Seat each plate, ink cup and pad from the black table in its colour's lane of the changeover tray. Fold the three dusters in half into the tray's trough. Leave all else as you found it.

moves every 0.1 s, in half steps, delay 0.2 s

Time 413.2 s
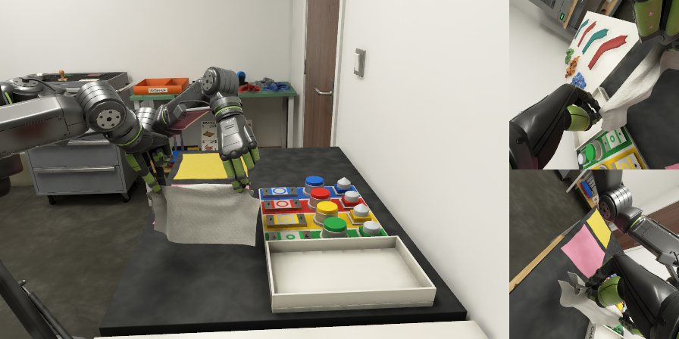C522 R449575424533594502496499600000t515533625i523546624m506546625r490543556l478541551e374536360 L494574426533594501497500600000t518453623i524440625m506459622r489457556l478459551e427562488

R511488519502496489500e508492519 L510486525499498488500
R511486519502496489500e504486517 L511488526499496488500
R511486522499496488500e504486519 L513486525500496490500
R509488520499498488500 L510486525500496490500
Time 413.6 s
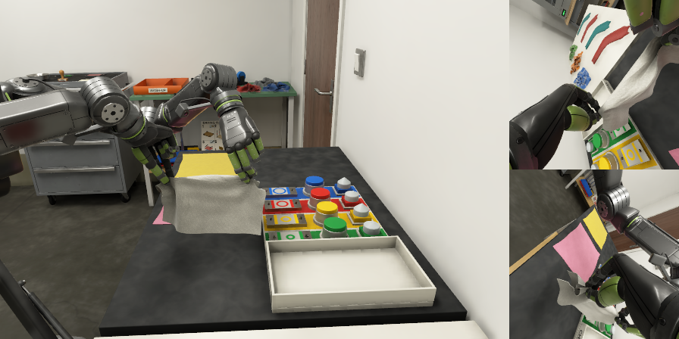C522 R452573428539592503494500600000t515533625i523546624m506546625r490543556l478541551e375535363 L497572430540592502495500600000t518453623i524440625m506459622r489457556l478459551e426562491

R510488517500498490500 L509486523500498490500
R509488516500496490500 L509490520500498490500
R505490511500498493500 L506492515501498492500
R503492508501500494500 L503494510501498494500
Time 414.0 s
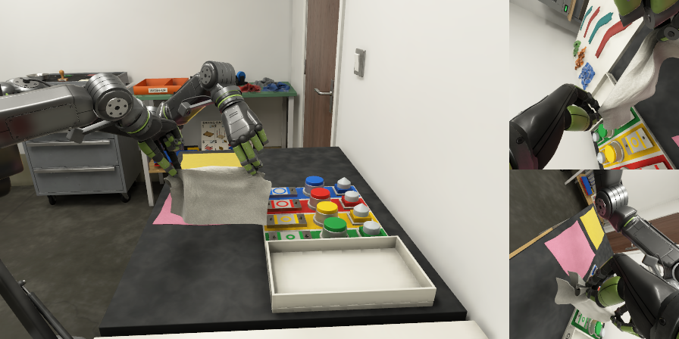C522 R456570433547588504491500600000t515533625i523546624m506546625r490543556l478541551e376533367 L501569437547588503492500600000t518453623i524440625m506459622r489457556l478459551e426563496

hold
hold
hold
L497496500
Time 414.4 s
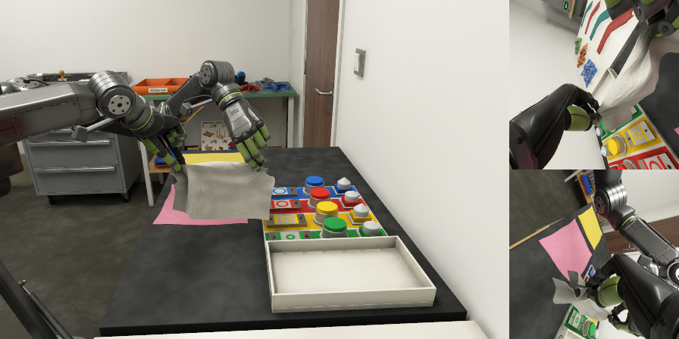C522 R457569435550587504491500600000t515533625i523546624m506546625r490543556l478541551e376533367 L502569439550586504491500600000t518453623i524440625m506459622r489457556l478459551e426563497

hold
L497496500
L499496498
hold
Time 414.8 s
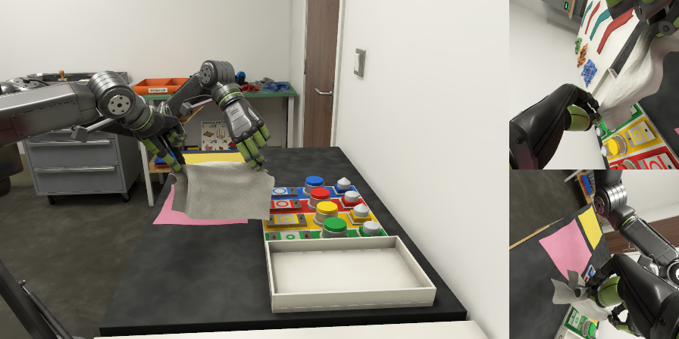C522 R457569435550587504491500600000t515533625i523546624m506546625r490543556l478541551e376533367 L502569439550586504491500600000t518453623i524440625m506459622r489457556l478459551e426563497

L497496500
hold
hold
hold
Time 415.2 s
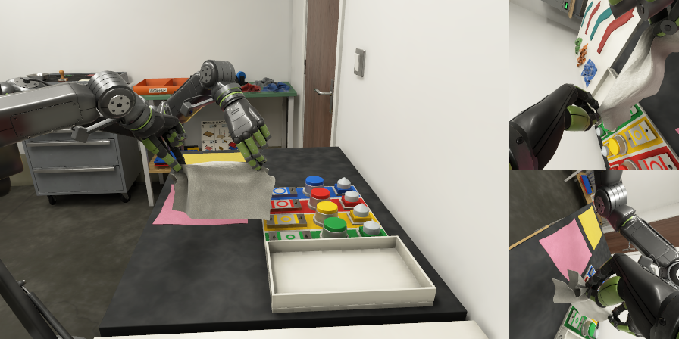C522 R457569435550587504491500600000t515533625i523546624m506546625r490543556l478541551e376533367 L502568439550586504491500600000t518453623i524440625m506459622r489457556l478459551e426563497

hold
hold
hold
hold
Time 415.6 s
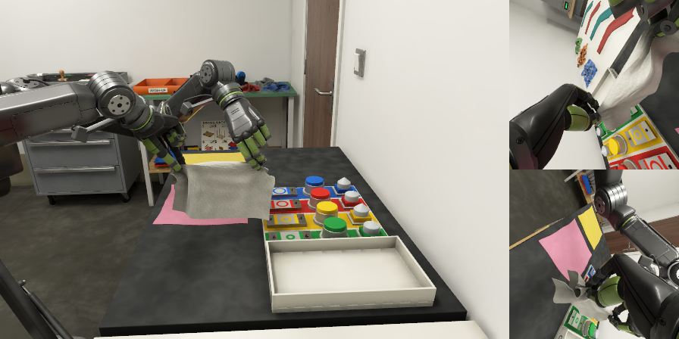C522 R457569435550587504491500600000t515533625i523546624m506546625r490543556l478541551e376533367 L502568439550586504491500600000t518453623i524440625m506459622r489457556l478459551e426563497

hold
hold
hold
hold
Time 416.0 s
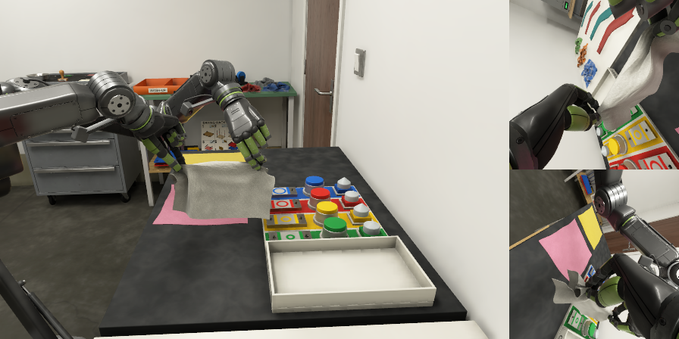C522 R457569435550587504491500600000t515533625i523546624m506546625r490543556l478541551e376533367 L502568439550586504491500600000t518453623i524440625m506459622r489457556l478459551e426563497

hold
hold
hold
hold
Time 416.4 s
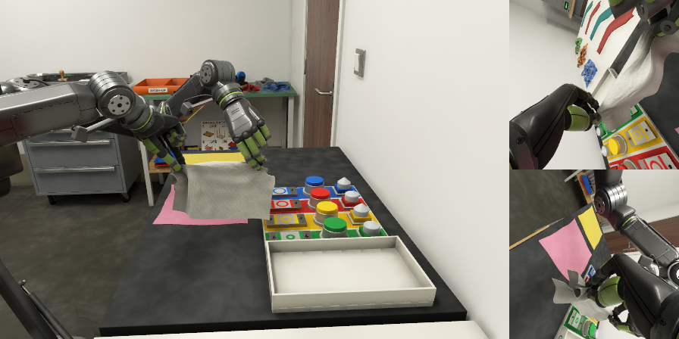C522 R457569435550587504491500600000t515533625i523546624m506546625r490543556l478541551e376533367 L502568439550586504491500600000t518453623i524440625m506459622r489457556l478459551e426563497

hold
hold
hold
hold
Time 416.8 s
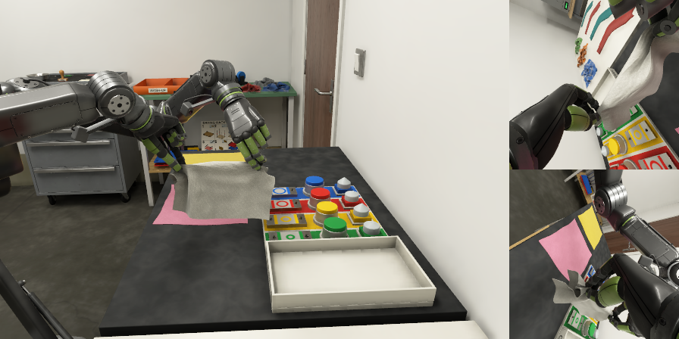C522 R457569435550587504491500600000t515533625i523546624m506546625r490543556l478541551e376533367 L502568439550586504491500600000t518453623i524440625m506459622r489457556l478459551e426563497

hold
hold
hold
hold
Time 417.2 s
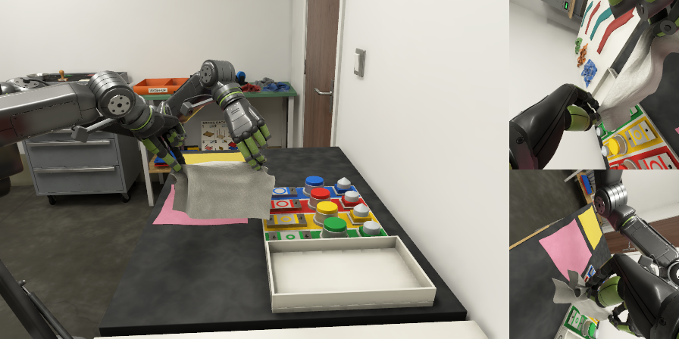C522 R457569435550587504491500600000t515533625i523546624m506546625r490543556l478541551e376533367 L502568439550586504491500600000t518453623i524440625m506459622r489457556l478459551e426563497

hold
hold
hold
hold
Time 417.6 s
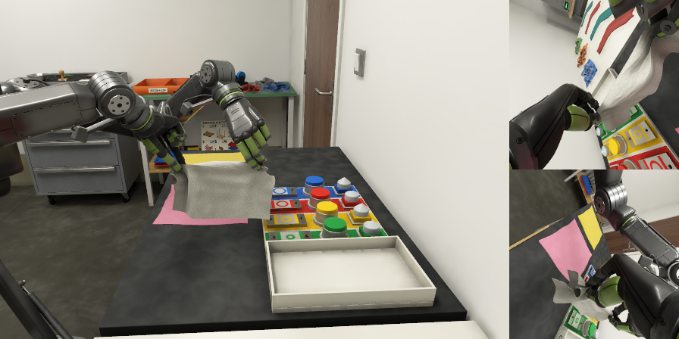C522 R457569435550587504491500600000t515533625i523546624m506546625r490543556l478541551e376533367 L502568439550586504491500600000t518453623i524440625m506459622r489457556l478459551e426563497

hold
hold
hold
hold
